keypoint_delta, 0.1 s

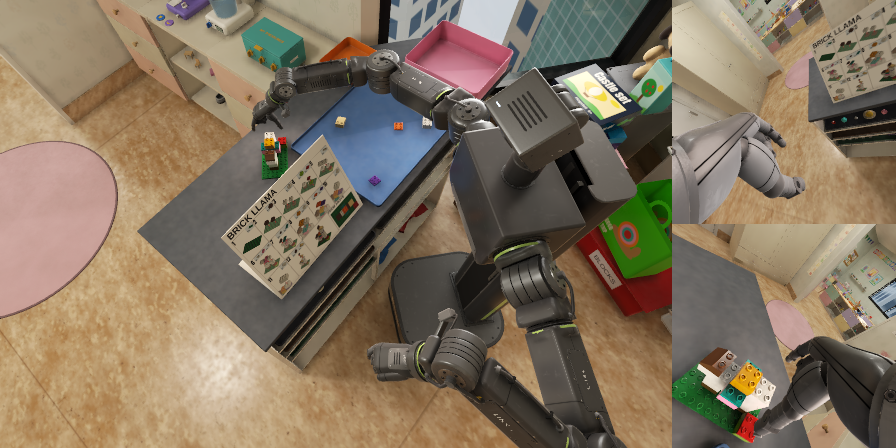R -293 1011 880, 1 100 1, -100 1 -5, 57, tips 13 -8 104, 13 86 104, 5 37 62, -8 34 55, -18 33 50. L 58 796 99, 0 100 0, 99 0 -11, 30, tips 13 -10 104, 12 -69 105, 5 -37 63, -8 -34 55, -17 -32 50. Base. Camera 1157, -5 89 45, 100 6 0

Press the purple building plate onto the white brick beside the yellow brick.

R539500497480500500522500496t500515490i500485489m500500500r500500500l500500500 L500500500505500500496500501t499500501i500500500m500500500r500500499l500500500 B500500500
